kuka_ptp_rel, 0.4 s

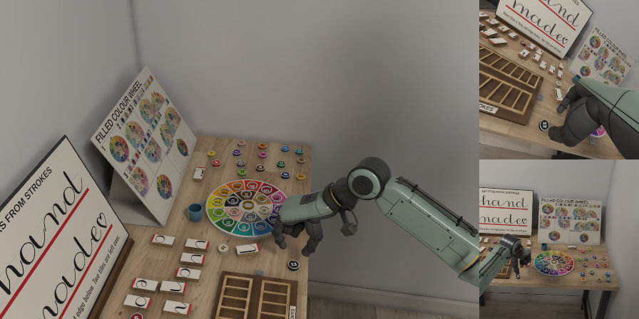R joints 28 -13 121 10 -72 -15, 453 -138 64, 0 0 -100, 98 -21 1, 20, tips 19 29 149, 20 83 150, 8 52 90, -13 48 80. Torso joints 712. Base. Camera 475 568 815, 13 -80 -59, -99 -17 2

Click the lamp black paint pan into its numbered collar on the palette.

PTP_REL {A1 -1.04, A2 -1.26, A3 -2.51, A4 -0.43, A5 3.87, A6 0.40}
